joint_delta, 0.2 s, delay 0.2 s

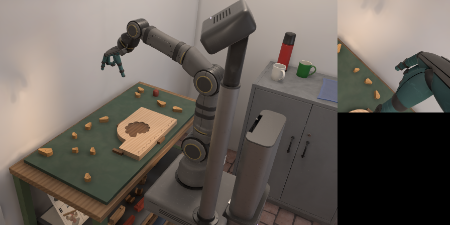R joints 0 -9 -4 87 2 65 -4, 455 -11 385, 0 0 -100, 100 0 0, 61, tips 13 -11 103, 13 89 104, 5 37 62. Torso joints 570. Base. Camera -278 924 948, 38 -76 -53, -87 -49 7

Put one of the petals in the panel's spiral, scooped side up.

R491506503544514451477484t500512501i500488501m500500500 B500500500
